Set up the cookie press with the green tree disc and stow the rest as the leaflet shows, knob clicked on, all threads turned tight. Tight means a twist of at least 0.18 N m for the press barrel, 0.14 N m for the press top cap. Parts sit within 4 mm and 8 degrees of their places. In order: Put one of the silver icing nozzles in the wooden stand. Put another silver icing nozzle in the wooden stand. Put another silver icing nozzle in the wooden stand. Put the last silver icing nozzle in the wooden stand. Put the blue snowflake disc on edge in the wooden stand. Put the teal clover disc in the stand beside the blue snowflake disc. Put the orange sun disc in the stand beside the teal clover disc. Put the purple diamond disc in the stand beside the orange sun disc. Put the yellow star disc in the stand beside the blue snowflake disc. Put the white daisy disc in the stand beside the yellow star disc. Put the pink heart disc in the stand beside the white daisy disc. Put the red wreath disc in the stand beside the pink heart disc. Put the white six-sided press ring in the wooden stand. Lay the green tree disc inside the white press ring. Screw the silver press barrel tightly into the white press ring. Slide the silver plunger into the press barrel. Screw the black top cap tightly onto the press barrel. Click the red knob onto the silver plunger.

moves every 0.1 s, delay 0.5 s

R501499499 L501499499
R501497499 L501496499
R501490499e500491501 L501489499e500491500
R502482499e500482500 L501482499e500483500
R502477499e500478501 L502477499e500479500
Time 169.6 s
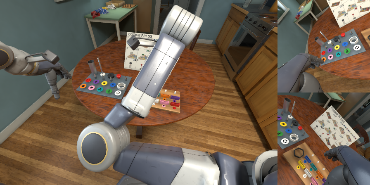C547 R516571344500600500492500600096t515488623i521606624m504606625r487607622l472604602e481565272 L422577332500600500508500400096t515512623i521394624m504394625r487393622l472396602e375568262

R501479498e500480500 L502478499e500480500
R501484499e500484499 L501483499e500483499
R501492499 L501492499
hold
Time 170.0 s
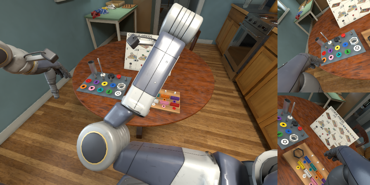C547 R516571344500600500492500600096t515488623i521606624m504606625r487607622l472604602e481565273 L422576332500600500508500400096t515512623i521394624m504394625r487393622l472396602e376567262

hold
hold
hold
hold
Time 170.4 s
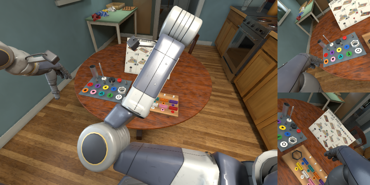C547 R516572344500600500492500600096t515488623i521606624m504606625r487607622l472604602e481566273 L422578333500600500508500400096t515512623i521394624m504394625r487393622l472396602e375568262

B502503499
B507509495
B512516491
B518523488
B523530484
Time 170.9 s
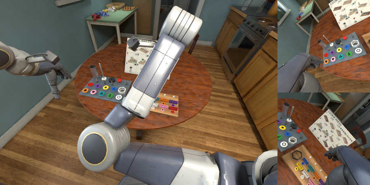C547 R516572344500600500492500600096t515488623i521606624m504606625r487607622l472604602e481566272 L422577332500600499508500400096t515512623i521394624m504394625r487393622l472396602e375568262

B528535481
B531540478
B535545476
B538549474
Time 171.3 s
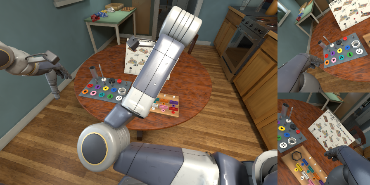C547 R515572345500600500492500600096t515488623i521606624m504606625r487607622l472604602e479566274 L422577333500600500508500400096t515512623i521394624m504394625r487393622l472396602e373568265

B541551472
B542553471
B543554471
B543554471
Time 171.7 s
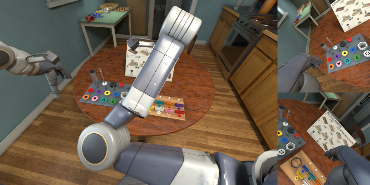C547 R515572344500600500492500600096t515488623i521606624m504606625r487607622l472604602e478566275 L422577333500600500508500400096t515512623i521394624m504394625r487393622l472396602e373568265

B542552471
B540550472
B537548474
B534544476
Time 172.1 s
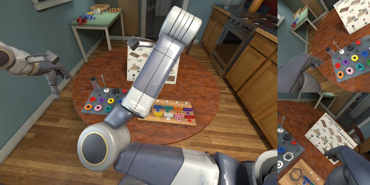C547 R515572344500600500492500600096t515488623i521606624m504606625r487607622l472604602e478566275 L422577333500600499508499400096t515512623i521394624m504394625r487393622l472396602e373568266

B531539479
B526534482
B521528485
B517522488
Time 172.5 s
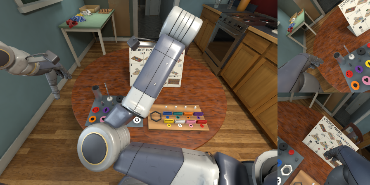C547 R516572344500600500492500600096t515488623i521606624m504606625r487607622l472604602e479566274 L423577332500600499508499400096t515512623i521394624m504394625r487393622l472396602e374568265

B511515492
B505507496
hold
hold
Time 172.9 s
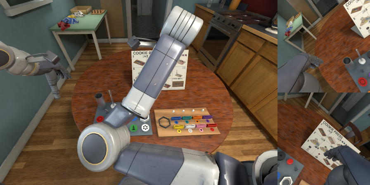C547 R516572344500600500492500600096t515488623i521606624m504606625r487607622l472604602e481566273 L423577332500600499508499400096t515512623i521394624m504394625r487393622l472396602e375568263

hold
hold
R499500500
Rm500498500
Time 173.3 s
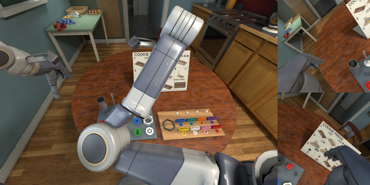C547 R516572344500600500492500600096t515488623i521606624m504606625r487607622l472604602e482566272 L423577332500600499508499400096t515512623i521394624m504394625r487393622l472396602e377568262

Ri498500500m500481499r500489501l500498501
Ri496500500m500456485r500458494l502476507 L503498498
Ri495500500m502446462r502437467l506446496
Rm502461457r503451448l507440468
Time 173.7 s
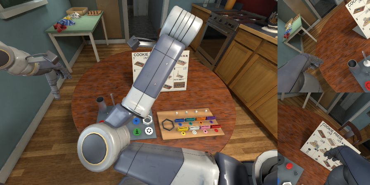C547 R516572344500600500492500600096t515488623i521606624m504606625r487607622l472604602e481566272 L422577333500600500508500400096t515512623i521394624m504394625r487393622l472396602e375568262

Ri498500500m502484470r502479458l505463455
Rl501490466
Rm500499494
Rt500501500i500499500m500500496r500501495l500501494
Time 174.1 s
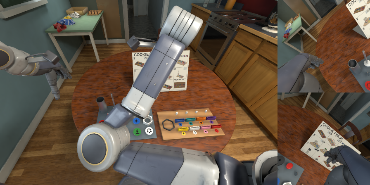C547 R516572344500600500492500600085t515488623i518605624m504571616r487575619l473588608e481566272 L423577332500600500508500400096t515512623i521394624m504394625r487393622l472396602e375568262

R501505502t500509501i500491501m500500497 L498499494
R499514508t500514501i500488501 L493499485
R498527513t500515501i500485501 L486499473
R497540517t500513500i500486500 L480500462e491505456
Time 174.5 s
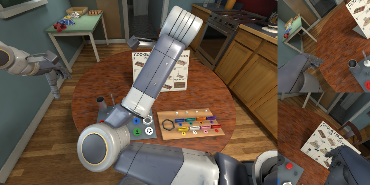C547 R516572344500600500492500600072t515488623i515605624m506544578r490540571l478538564e481566272 L423577332500600500508500400096t515512623i521394624m504394625r487393622l472396602e376568262

R497550517t500513500i500487500 L476500454e492505443
R497556515t500513500i500488500 L474499450e498511442
R498559512t500512500i500489500e506533489 L475499452500500500500e504518449
R499560510t500509500i500495500e508533488 L478499457e508520457
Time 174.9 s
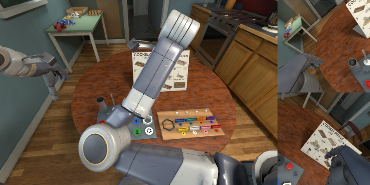C547 R515576347500600500492500600055t515499624i515594625m506544574r490540566l478539560e481570273 L420577328500600500508500400096t515512623i521394624m504394625r487393622l472396602e374570256

R499560508t500502500i500496500e510533487 L483500466e509516468
R499560506t500502500e511532486 L488500477e507511479
R500558504t500503499i500494499e512529487 L494500487
R501552502t501516496i501483496m500500497r500500497l501501498e512526488 L498499495
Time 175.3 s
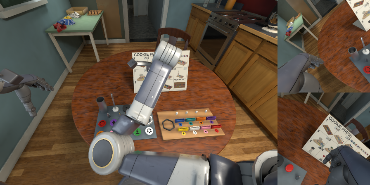C547 R514599354500600499492501600030t515515624i515577625m506544574r490540566l478539560e484584270 L409577309500600500508500400096t515512623i521394624m504394625r487393622l472396602e373575232

R500541501t500505499i500495499m500500499r500500499l500500499e510519490
R500527500t499496501i499506501m500500501r500500501l500500501 L501499499
R501514499t499492502l500500501
Rr500500501
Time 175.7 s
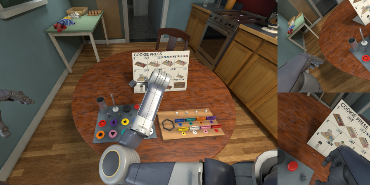C547 R513625358500600499492501600022t515521624i516572625m506544574r490540566l478539560e489597265 L402577296500600500508500400096t515512623i521394624m504394625r487393622l472396602e376581222

hold
hold
hold
hold
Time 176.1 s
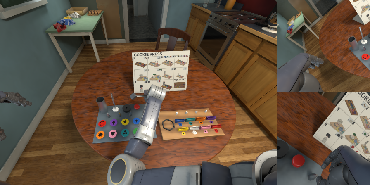C547 R513642358500600499492501600015t515525624i515568625m506544574r490540566l478539559e492604261 L401578295500600500508500400096t515512623i521394624m504394625r487393622l472396602e376581221

hold
R502499498 L502498498
hold
L502499499
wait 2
R500517500
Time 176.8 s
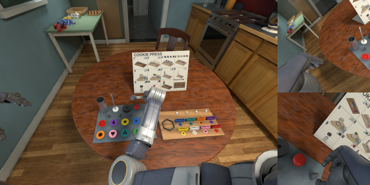C547 R513642358500600500492500600020t515523624i515571625m506544574r490540566l479539559e492604261 L401577295500600500508500400096t515512623i521394624m504394625r487393622l472396602e376580221

R500533499
R502530499
R502518499
R501510499e501502499
R500505499e499499500
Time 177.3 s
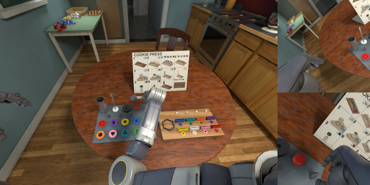C547 R513643358500600500493500600020t515523624i515571625m506544574r490540566l479539559e493605261 L402577295500600500508500400096t515512623i521394624m504394625r487393622l472396602e376580221

hold
hold
Ri500500501
hold
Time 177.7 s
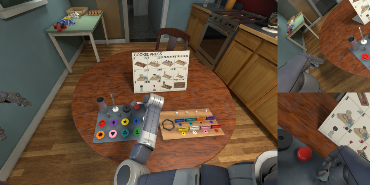C547 R513654358500600500492500600020t515523624i515571625m506544574r490540566l479539559e495609259 L402577295500600500508500400096t515512623i521394624m504394625r487393622l472396602e376580221

Rt501500501
R501502499t501504500i500496500
Rt501512500i501488500
Rt500513500i501487500
Rt500503499i500494498
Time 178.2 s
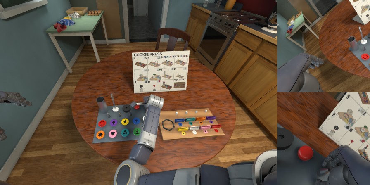C547 R513654358500600500493500600020t514522624i515571625m506544574r490540566l479539559e495609259 L402577295500600500508500400096t515512623i521394624m504394625r487393622l472396602e376580222

Rt500507498i501491497m500500498r500500498l500500498
Rt501509497i502490497m500500497r500500497l501500497
R501500498m500500497r500500497
R501492499m500500497r500500497l501501497
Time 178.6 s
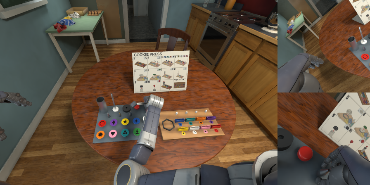C547 R513654359500600501493499600007t515532625i515563626m506544574r490540566l479539559e495609259 L402577295500600500508500400096t515512623i521394624m504394625r487393622l472396602e376580222

R504482498m500500497r500500497
R521479495
R539483491m500500497r500500497l500500498e504502510
R552490489e509506514
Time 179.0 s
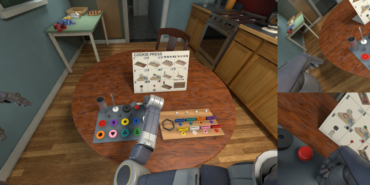C547 R513654358500600500493500600005t515533624i516561626m506544572r490540563l479539557e495609259 L402577295500600500508500400096t515512623i521394624m504394625r487393622l472396602e376580222

R558494488m500500497r500501497l500500498e513508518
R559496488e516509521
R558497487m500500497r500501498l500501498e519509524
R554497488e520507524
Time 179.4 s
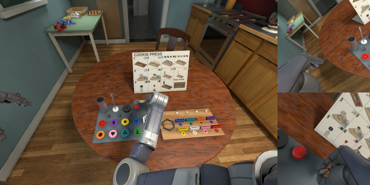C547 R521647356500600500493500600005t515532624i516561626m506544568r490540560l479540554e496608261 L402577295500600500508500400096t515512623i521394624m504394625r487393622l472396602e376580221

R547498490e520505523
R532502493m500501498r499501499l500501499e514504515
R517505496
R507503498
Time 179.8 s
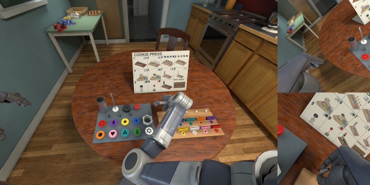C547 R546645351500600500492500600005t515532624i516561626m506544565r490541557l479540552e502612270 L402577295500600500508500400096t515512623i521394624m504394625r487393622l472396602e376580221

hold
R501500499
hold
hold
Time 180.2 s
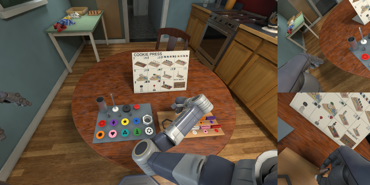C547 R560646348500600500492500600006t515532624i516561626m506545563r490542556l478542551e508614277 L401577295500600500508500400096t515512623i521394624m504394625r487393622l472396602e375580221

hold
R502504499
R502509499
R502511499t502509498i500492498r500501500
R501510499
R501508499
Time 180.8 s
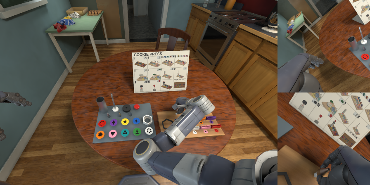C547 R561646348500600500492500600006t515532624i516561626m506545562r490542556l478542551e509614277 L402577295500600500508500400096t515512623i521394624m504394625r487393622l472396602e376580221

R500505499
R501502499
R501501499
hold
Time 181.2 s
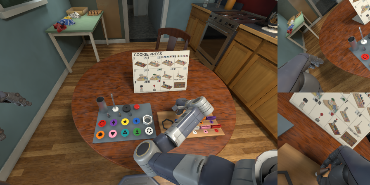C547 R562650348500600500492500600005t516533624i515562626m506545562r490543556l478542550e510616275 L402577295500600500508500400096t515512623i521394624m504394625r487393622l472396602e376580221

hold
Rt500504499i501495499
Rt499500500i500499500
Rt500499500i500502500
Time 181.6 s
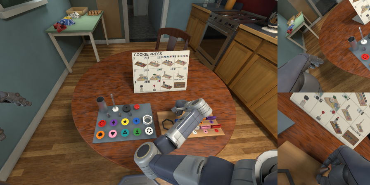C547 R562652348500600500492500600005t517533624i515562626m506545562r490543556l478542550e510616274 L402577295500600500508500400096t515512623i521394624m504394625r487393622l472396602e376580221

Rt500498500i499503500
Rt500497500i499505500
Rt500492500i500509500m500500502r500499502l500499501
R501500500t500492500i500512500m500499507r500500504l501498505
Rt499494500i500511500m500499505r500499503l500499504
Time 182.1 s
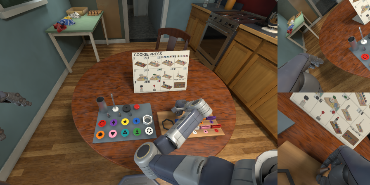C547 R562652348500600500492500600007t516532625i515562626m506545562r490543556l478542550e510616274 L402577295500600500508500400096t515512623i521394624m504394625r487393622l472396602e376580222

Rt499498500m500499507r500498506l501498504
Rm500500506l501499504
R501494499i500498500m500500505r500499505l501499504
R501485499i500496500r500500502
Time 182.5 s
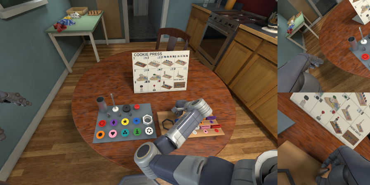C547 R562652348500600500492500600015t516526625i515567625m506545564r490542557l478541551e510616275 L402577295500600500508500400096t515512623i521394624m504394625r487393622l472396602e376580222

R490481499501501500500r500500502e490492501
R470485499500504500500l500500501e478490486
R453489499500506500500e472489471
R446493498500507500500e471487464
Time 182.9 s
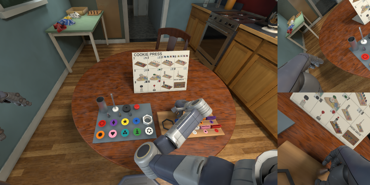C547 R562651348500600500492500600022t515522625i515576625m506544572r490540564l479539557e510616275 L402577295500600500508500400096t515512623i521394624m504394625r487393622l472396602e376580221

R444496498500508500500e473485463
R444497499500508500500m500500501e477484465
R444497499500507500500e480482468
R443498499500507500500
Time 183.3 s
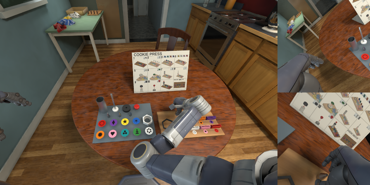C547 R553645348500600500496500600020t515522625i515572625m506544574r490540566l479539559e502612269 L401577295500600500508500400096t515512623i521394624m504394625r487393622l472396602e375580221

R443498498500508500500
R443498498500508500500
R446498499500507500500
R451498499500507500500
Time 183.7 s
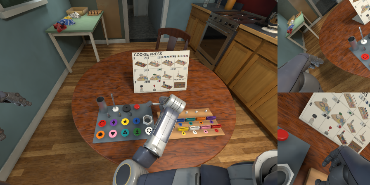C547 R528643348500600500508500600020t515522625i515572625m506544574r490540566l478539560e491605254 L402577295500600500508500400096t515512623i521394624m504394625r487393622l472396602e376580222

R461498499500506501500e494490496
R474499499500504501500e496493499
R486499499e498496500
R496499499500501500500
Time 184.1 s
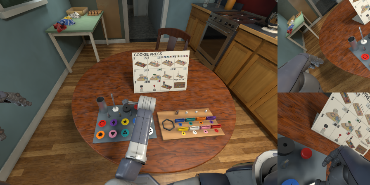C547 R502642347500600500519500598020t515522625i515572625m507544574r490540566l478539560e486599245 L402577295500600500508500400096t515512623i521394624m504394625r487393622l472396602e376580222

hold
hold
hold
hold
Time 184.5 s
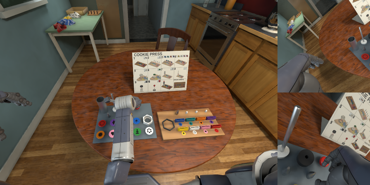C547 R487642347500600500526500596020t515522625i515572625m507544574r490540566l478539560e485595244 L402577295500600500508500400096t515512623i521394624m504394625r487393622l472396602e376580222

R501515499
R500529499
R501527499
R501517500
R501510499
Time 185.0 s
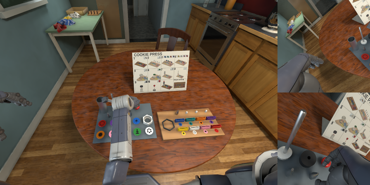C547 R487642347500600500527500596020t515522625i515572625m507544574r490540566l478539560e485595244 L402577295500600500508500400096t515512623i521394624m504394625r487393622l472396602e376580222

R501505499
R500502499
hold
hold
